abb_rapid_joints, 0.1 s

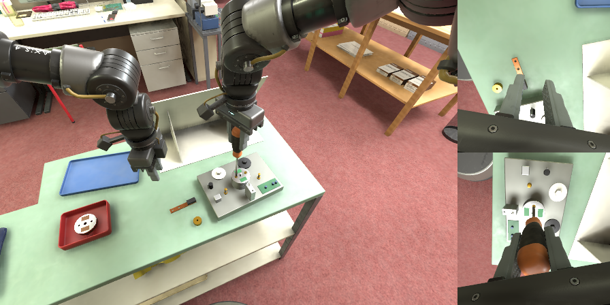R joints 122 -6 -129 89 -48 32 -130, 528 -7 233, 0 0 -100, 68 73 0, 29. L joints 106 29 -117 113 -67 6 82, 482 214 152, 0 0 -100, 100 0 0, 26. Torso joints 716. Base. Camera 128 3 649, 65 2 -76, 3 -100 0
T_ROB_R: MoveAbsJ [121.9,-6.4,-129.0,89.0,-47.6,32.4,-130.4], vmax, fine, tool0;
T_ROB_R: g_MoveTo 28.8;
T_ROB_L: MoveAbsJ [106.3,29.0,-117.1,113.0,-67.0,6.0,82.0], vmax, fine, tool0;
T_ROB_L: g_MoveTo 25.8;
Set_torso [716.4];
Set_base [0.0,0.0,0.0];

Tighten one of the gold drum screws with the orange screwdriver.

T_ROB_R: MoveAbsJ [120.8,-5.9,-127.5,88.5,-49.7,31.7,-136.4], vmax, fine, tool0;
T_ROB_R: g_MoveTo 0.0;
Set_base [-0.1,0.0,0.0];
